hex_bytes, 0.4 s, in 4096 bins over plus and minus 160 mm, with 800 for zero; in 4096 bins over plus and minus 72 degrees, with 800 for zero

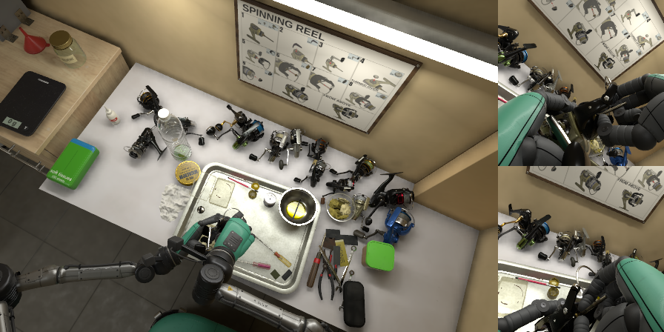R -48 842 156, -11 96 28, 61 -15 77, 0, tips 17 37 105, 19 56 107, 7 44 69, -10 41 61, -22 40 55. L -55 867 128, 99 5 -15, -15 0 -99, 75, tips 14 -3 125, 22 -96 125, 5 -90 125, -10 -43 55, -22 -42 51. Base. Camera 1039, 0 93 36, 100 0 0

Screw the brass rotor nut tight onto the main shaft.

7F17DC7D97F38147E8FFF7D677982F7FA84281780180080C800800800800800800800800800800800800605800800800800800800800800800800800800800800800800800800
